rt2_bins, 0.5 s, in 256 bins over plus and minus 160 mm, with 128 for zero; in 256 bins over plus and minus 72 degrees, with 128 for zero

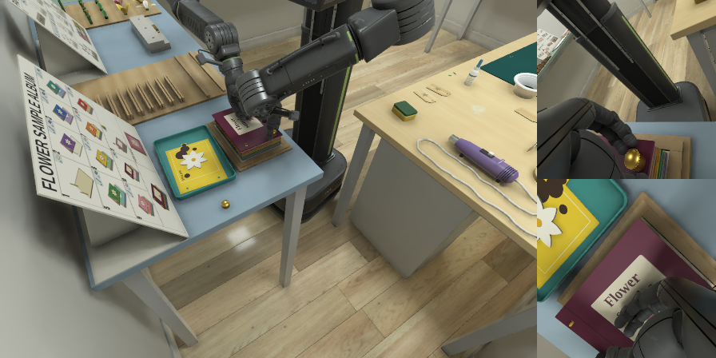R 450 164 886, 23 95 -22, -5 -21 -98, 18, tips 13 24 104, 20 55 105, 5 54 105, -8 34 56, -18 33 50. L 428 242 860, 0 0 -100, 85 53 0, 27, tips 12 -19 105, 20 -58 105, 5 -58 105, -8 -34 55, -18 -33 50. Base. Camera 845 656 1368, -45 -46 -77, -72 69 1

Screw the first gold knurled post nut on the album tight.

0 128 128 128 128 128 128 186 128 128 128 128 128 128 128 128 128 128 128 128 128 128 128 128 128 129 128 128 197 171 128 126 128 128 128 128 128 128 128 128 128 128 128 128 128 128 128 128
